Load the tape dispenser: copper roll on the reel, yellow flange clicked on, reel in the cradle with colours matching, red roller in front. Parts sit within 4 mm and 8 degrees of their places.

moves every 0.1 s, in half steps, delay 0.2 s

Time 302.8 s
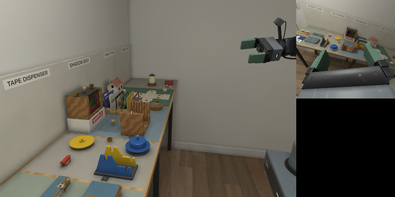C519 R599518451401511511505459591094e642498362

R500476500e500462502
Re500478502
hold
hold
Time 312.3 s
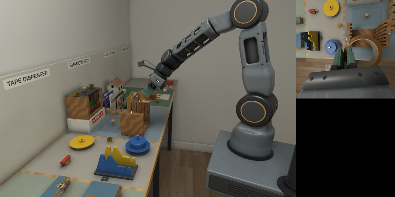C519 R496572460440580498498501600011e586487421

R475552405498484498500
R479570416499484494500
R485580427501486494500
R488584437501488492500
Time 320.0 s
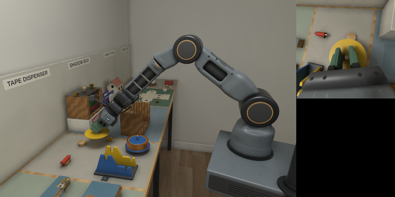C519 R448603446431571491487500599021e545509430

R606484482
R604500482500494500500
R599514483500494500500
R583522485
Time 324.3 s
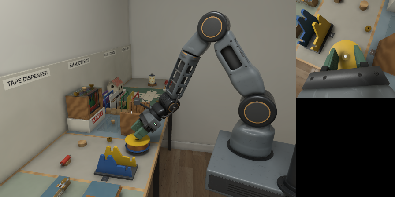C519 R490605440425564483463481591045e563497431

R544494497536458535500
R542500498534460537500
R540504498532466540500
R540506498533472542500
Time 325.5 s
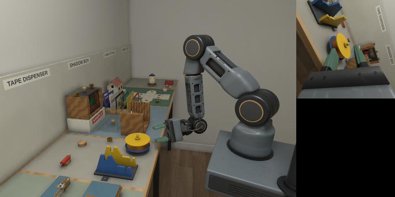C519 R510611439402508482489402519045e550523457

R492520501522524509500
R494514501515518506500
R496510501511514504500
R498506500507510503500
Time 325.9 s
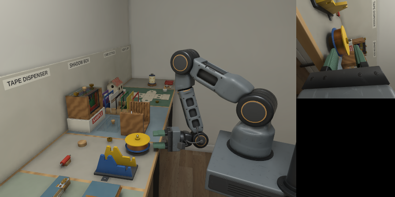C519 R508616439400502500498400504045e539533452

R498504500
hold
R500500500500500500500
hold
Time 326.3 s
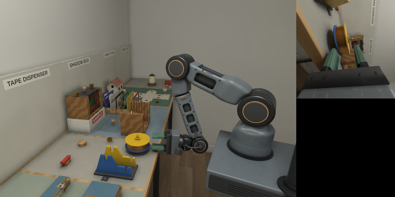C519 R508617439400500506500400500045e537536450

hold
hold
R490504500
R478508499
R471508498
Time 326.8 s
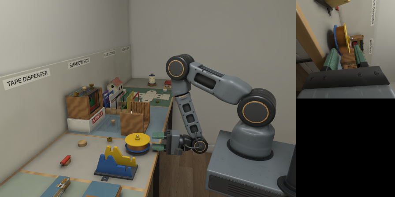C519 R506618439400500506500400500045e536536450

R474504500
R480502499
R486502500
R492502501
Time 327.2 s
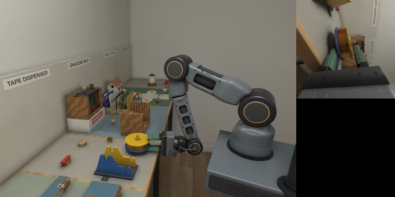C519 R501618439400499506501400500045e534536446

hold
hold
R500500500500500500484
hold
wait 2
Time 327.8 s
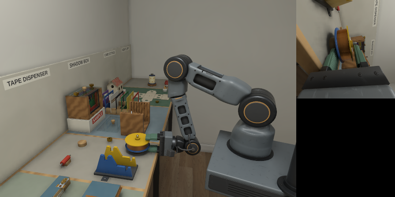C519 R500619439400500506500400500045e534536446

hold
hold
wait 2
R502482500500500500506
R500462498500498498500
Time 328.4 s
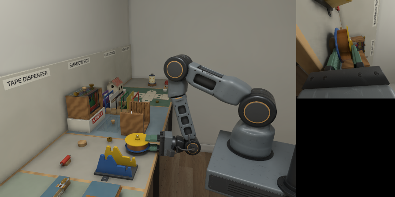C519 R500619439400500506500400500032e534535446

R497452494493494497500
R492456489487488494500
R487460482480480487500
R482458476474476478500
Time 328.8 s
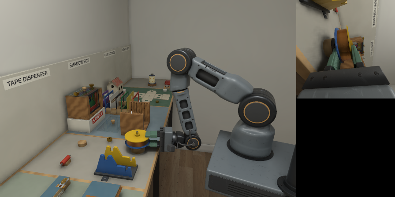C519 R500611438400503502497400504032e539524444

R484458474473478472500
R484460474473484468500
R482462476473492466500
R482462476474500461500
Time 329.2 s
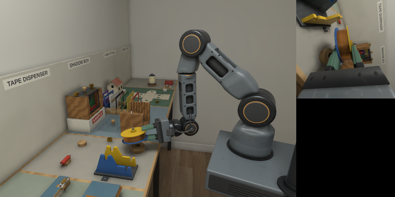C519 R496603433403521485476405520032e553505436

R480462477474510461500
R480460477474520461500
R480462477472528464500
R478460477469534468500
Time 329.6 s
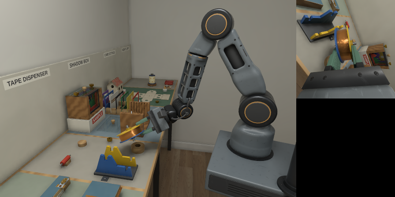C519 R492595428413545482451422539032e569492423

R476462473467540471500
R473464472468544473500
R469466468466548477500
R467472469467548481500
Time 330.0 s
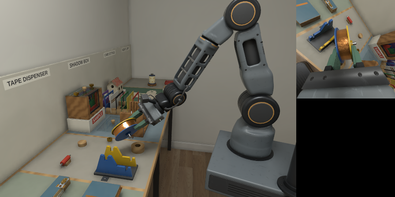C519 R486585422424565494451450572032e579488415

R471484470469542484500
R476494473474536488500
R476500475478534489500
R471502472474540490500
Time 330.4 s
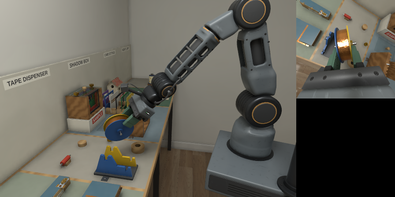C519 R480582415433574502474474593032e577488412

R464506463471552492500
R469518466472552492500
R478536477477542493500
R488546488485526496500
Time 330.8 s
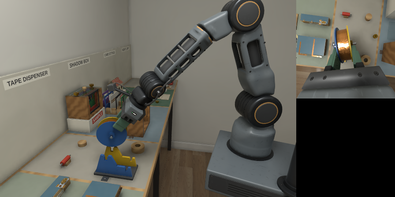C519 R474583408440579509503491600032e569491409

R497546494494510499500
R502536498
R502522500
R502510500
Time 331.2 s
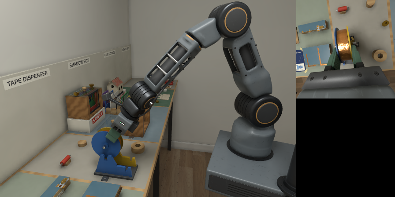C519 R472594406444582511519500598032e562495407

R502502500
hold
hold
hold
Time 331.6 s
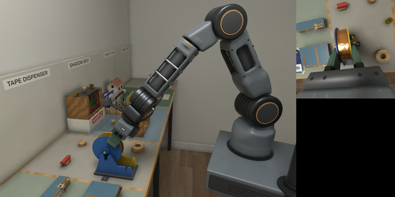C519 R472596406444582511519500598032e561495407

hold
R502500502
R504502501
R504506499
R502508500
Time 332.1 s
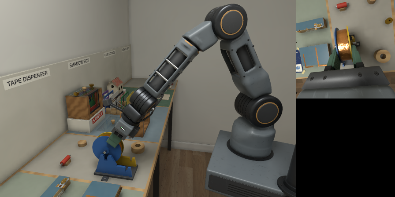C519 R472596406444582511519500598032e561495407

R500508500
R500508500
R500508500
R500508500
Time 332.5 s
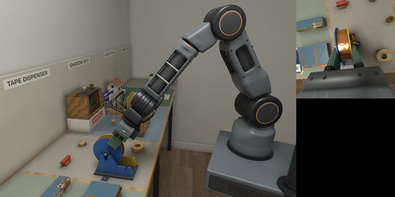C519 R472598406444582511519500598032e559496407

R500508500
R502508500
R502508500500500500500
R502510500
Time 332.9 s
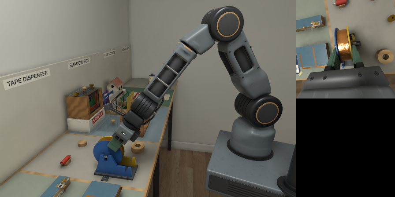C519 R472601406443582511519500598032e558497407

R502510500
R502508500
R502508500
R502510500
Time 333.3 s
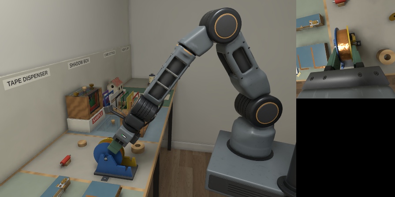C519 R472603406443582511519500598032e556498407

R502510500498500498500
R500500500500500500500
R500500502498500498500
hold
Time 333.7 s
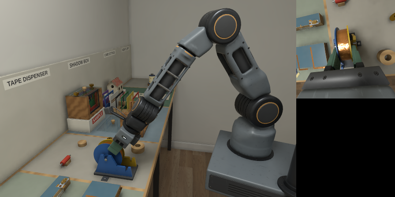C519 R472603406443581512519499598032e556498407

hold
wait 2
R500500502500502500510
R500500502500502500508
hold
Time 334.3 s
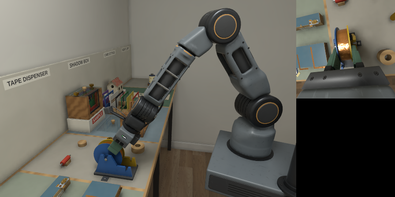C519 R472603406443582511519500598032e556498407

hold
hold
hold
R500498500500500500540
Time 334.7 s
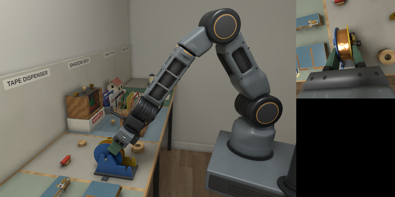C519 R472603406444582512520500598040e556498407

R500488500500500500540
R494476501500500500540
R471460506501502504540
R443448513503504508535
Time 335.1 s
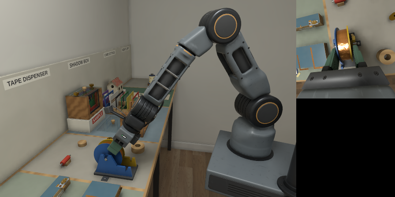C519 R472601406444582512520500598050e558497407

R420450518503504510500
R402462521503506510500
R396488522503506508500
R398514522
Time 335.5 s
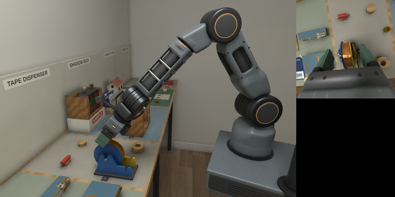C519 R456591409440578515523499597085e553500408

R406542520
R412560519500500502500
R418570517499500504500
R423570516
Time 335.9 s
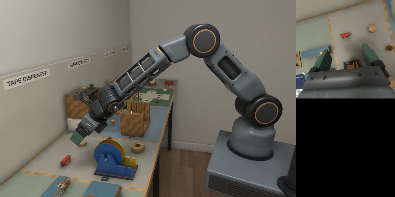C519 R437597413439578516524499597085e538514409

R437560514501500504500
R453548511
R471532506
R483520505500500502500
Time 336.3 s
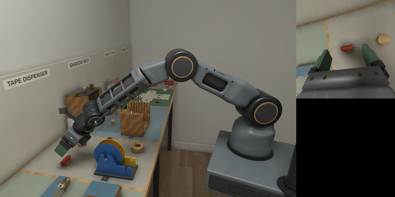C519 R421612416437576516524500597085e527532410

R492508501
R498502500
hold
hold
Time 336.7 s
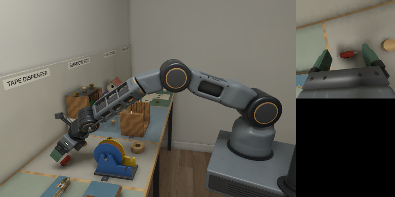C519 R419614416437576516524500597085e526535410

hold
R500514500500496500500
R500526498500492500500
R498534498500494500500
R496530499
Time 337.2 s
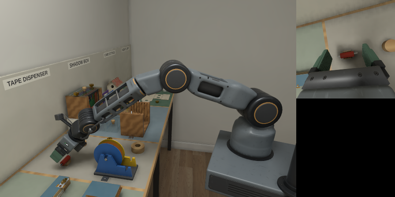C519 R419617416436576514521500598085e525537411

R496526501500498500500
R496516501
R498508502
hold
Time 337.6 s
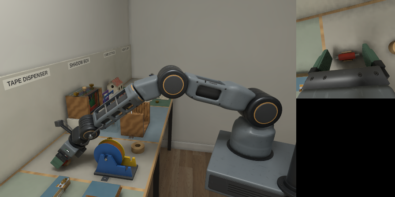C519 R418623416436576513520500598085e524541411

hold
R500498500500500500482
hold
hold
R500500500
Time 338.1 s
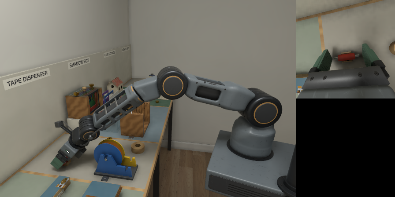C519 R418623416436576513520500598085e523541411

hold
hold
hold
hold
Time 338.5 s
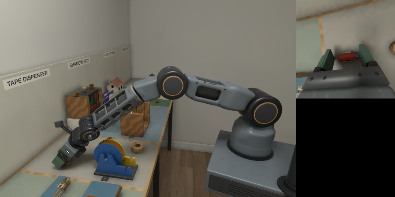C519 R418623416436576513520500598070e523542411

R514484498500500498496
R529466494
R549442489499502496500
R563430486
R571422487499502496500
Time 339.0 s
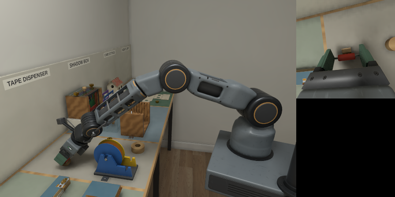C519 R424616415437577513520500598070e527531410

R575422487499502496500
R579424486499502496500
R582430483499502496500
R586438483501502496500
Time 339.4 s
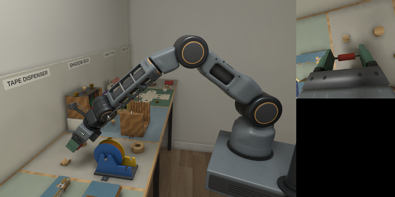C519 R440599412439578514522500598069e540511409

R592450482
R598472481499500496500
R604494478497500492500
R604520478497498490500
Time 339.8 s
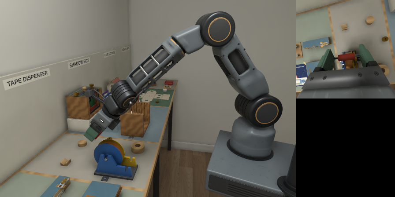C519 R460588408440579514522499597069e557497408

R598540479496496488500
R576560482496496488500
R551572488496498488500
R527570494499498492500
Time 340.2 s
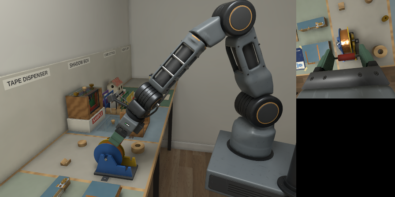C519 R480595404445583511520500598069e566493407

R510558498
R502544500500500498500
R498534500
R496522501
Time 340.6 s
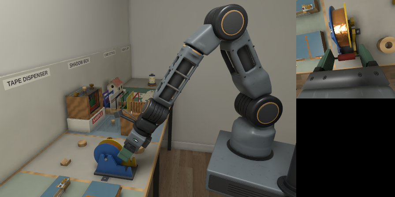C519 R483608404448585511519500598069e559496406

R498514500
hold
hold
hold
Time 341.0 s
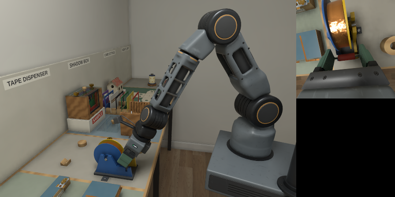C519 R482611404448585510520500598069e556498405

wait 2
R498502502
hold
R496506501
R498508500
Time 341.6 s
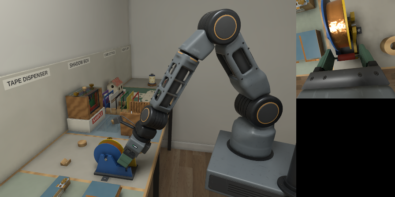C519 R482612404448585510520500598069e555499406

R500510500
R502512500
R502512500
R500510500
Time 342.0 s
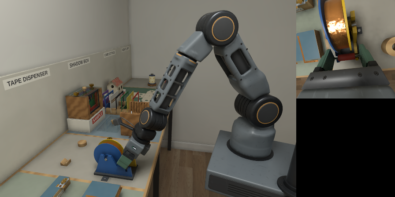C519 R482614404448585510519500598069e554500405

R500510502
R500512502
R500512500
R500510500
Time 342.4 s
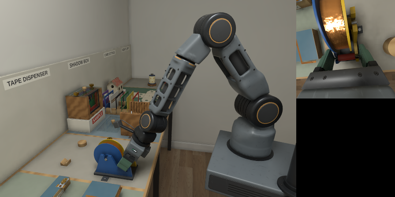C519 R482616404448585510519500598069e552501405

R500510500
R500512500
R500508500
R500500500
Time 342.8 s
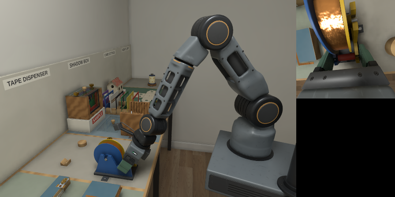C519 R482618404447584511519500598070e550502405

hold
hold
hold
hold
hold
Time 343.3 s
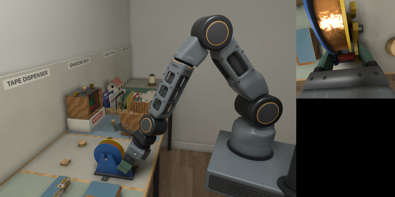C519 R482618404448585510519500598069e550502405

R500500500500500500510
hold
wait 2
R502494500
R502480500
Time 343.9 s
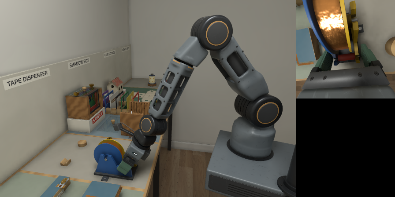C519 R482618404448585510519500598079e550502405

R506464497500500500515
R512446496
R517436495
R523434494
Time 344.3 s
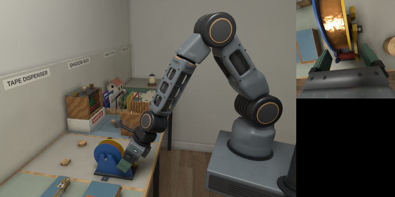C519 R483613403448585511520500598093e557498405

R527438494
R526448496500500500500
R520462497
R512474498500500500500
